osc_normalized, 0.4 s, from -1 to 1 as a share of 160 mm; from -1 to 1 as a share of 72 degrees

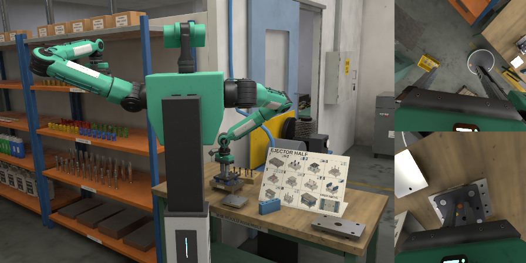R 433 -144 105, 0 1 -100, 68 74 1, 21. L 301 504 642, 0 0 -100, 0 -100 0, 110. Base. Camera -1424 -196 773, 97 11 -22, 10 -99 -4

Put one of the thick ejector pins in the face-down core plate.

[0.031, -0.019, 0.115, 0.000, 0.000, 0.000, 0.62, 0.000, 0.000, 0.000, 0.000, 0.000, 0.000, -1.00, 0.000, 0.000, 0.000]
